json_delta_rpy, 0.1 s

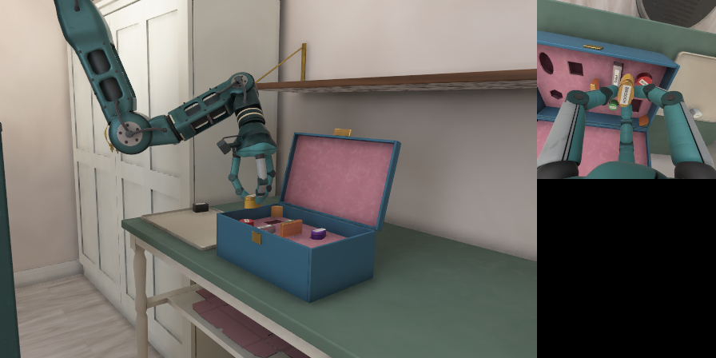R 401 -218 156, 6 -1 -100, 26 97 1, 24, tips 0 -21 152, 17 10 152, -17 10 152. Base. Camera -91 -983 349, 56 81 -17, 83 -56 2

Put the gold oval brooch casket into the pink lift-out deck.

{"arm": {"position": {"x": 3.3, "y": -23.2, "z": -1.2}, "grip": 0.06}}
